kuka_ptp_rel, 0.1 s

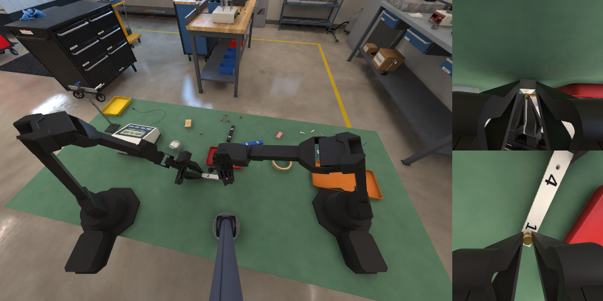R joints 73 36 74 -1 70 146, 209 11 880, 2 -1 -100, 95 30 1, 11. L joints 45 16 139 108 44 -152, 223 115 865, -12 -82 -56, 99 -16 2, 19. Head 0 55. Camera -88 0 1508, 57 0 -82, 0 -100 0

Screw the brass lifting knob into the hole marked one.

R: PTP_REL {A1 0.00, A2 0.00, A3 0.00, A4 -0.03, A5 0.05, A6 6.24}
R: GRIP(25.8)
L: GRIP(14.6)
